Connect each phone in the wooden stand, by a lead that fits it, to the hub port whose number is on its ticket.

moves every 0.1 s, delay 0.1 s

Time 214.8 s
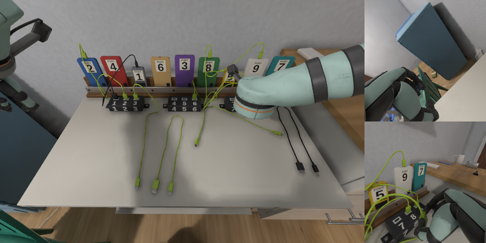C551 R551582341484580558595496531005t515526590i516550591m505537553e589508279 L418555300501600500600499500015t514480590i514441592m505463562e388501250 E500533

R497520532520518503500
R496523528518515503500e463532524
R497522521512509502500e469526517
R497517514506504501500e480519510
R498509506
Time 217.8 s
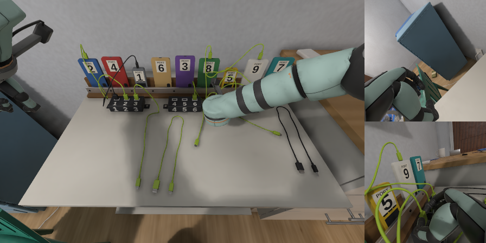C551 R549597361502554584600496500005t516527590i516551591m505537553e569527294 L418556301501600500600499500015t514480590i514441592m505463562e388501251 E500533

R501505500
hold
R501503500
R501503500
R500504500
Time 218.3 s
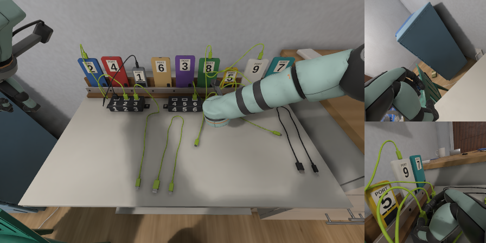C551 R550598361502554584600496500005t516526591i515550591m505537553e569528294 L418556301501600500600499500015t514480590i514441592m505463562e388501251 E500533

R500504500
hold
hold
R501500500t500510496i502490495
R500501500t500501500i500499500
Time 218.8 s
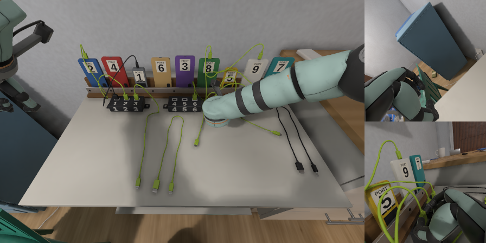C551 R550598361502554584600496500005t516526590i515551591m505537553e568528294 L418556301501600500600499500015t514480590i514441592m505463562e388501251 E500533

Rt500499500i500501500
R500500498t499498500i499502500
R501496489498499498500t499497500i499502500
R501492480495498495500t499497500i499502500
R501489476490497490500t499496501i499506500m500499503
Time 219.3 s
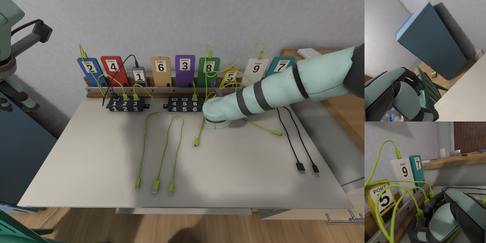C551 R549598357503556583600494501008t516524590i515553592m505537553e569526293 L418556300501600500600499500015t514480590i514441592m505463562e388501250 E500533

R501487475485496486500t499497500m500499506
R505486478482495484500i500503500m500499506
R509485481480494484500m500500505
R512485483480493484500m500500504
R514485485479493485500t499500500
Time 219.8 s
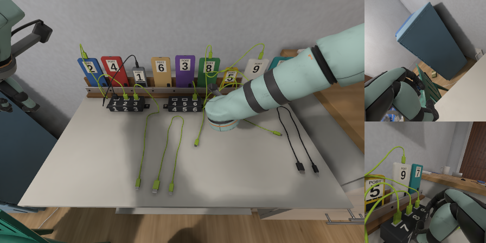C551 R552592345513577563594470517014t515521591i514558592m505536560e567514289 L418556300501600500600499500015t514480590i514441592m505463562e388501250 E500533

R517485486479493486500
R518486488479492487500
R519489489478491488500
R519493489478491489500
R519498488478491489500
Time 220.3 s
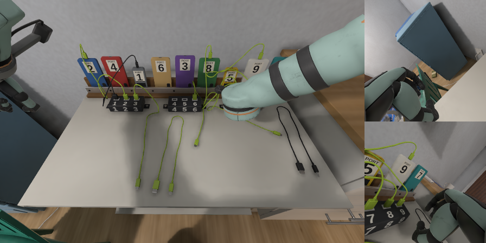C551 R562586338527591532579460546014t514521591i514558592m505536562e571502282 L418556300501600500600499500015t514480590i514441592m505463562e388501251 E500533

R519503489478491490500e514501497
R519508489478490491500e519507499
R519512489477490492500e518510501
R519514489476491493500e520514502
R518515490477491494500e520517503
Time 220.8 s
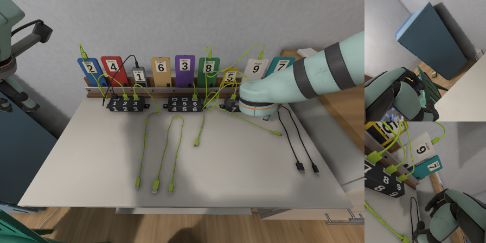C551 R573590331541591498562474574014t514521591i514558592m505536562e580502280 L418556300501600500600499500015t514480590i514441592m505463562e388501250 E500533

R517516490478491495500e516518504
R515514491480493496500e512516504
R513514491485495498500e511514503
R512513492491497499500
R507507495
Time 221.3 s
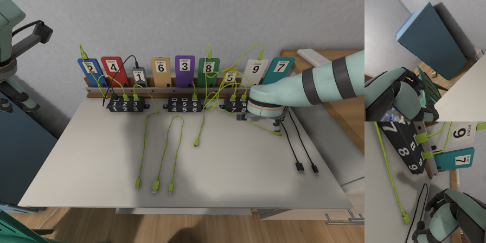C551 R581599326549582473550499587014t514521591i514558592m505536562e588510281 L418556301501600500600499500015t514480590i514441592m505463562e388501251 E500533

hold
R500499499
hold
R500500499i500499500
R499509499t500503499i500497499m500500499
R499517499t500501500i500499500m500501500
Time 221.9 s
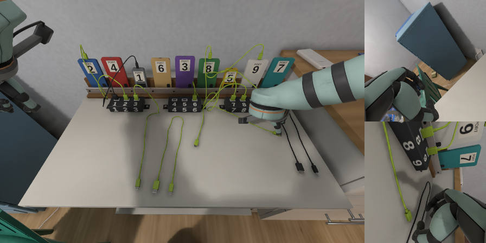C551 R583601325550582472549500587014t514521591i514558592m505536562e589512281 L418556301501600500600499500015t514480590i514441592m505463562e388501251 E500533

R499518499
R500514499m500500501
R500507499
hold
hold
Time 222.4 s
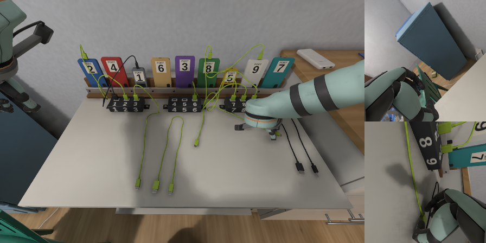C551 R582609325550582472549500587012t514522590i514557592m505537563e588517284 L418556301501600500600499500015t514480590i514441592m505463562e388501251 E500533

hold
Rt500503500i500497500
Rt501505500i501495500
hold
Ri501495500
Ri500495500
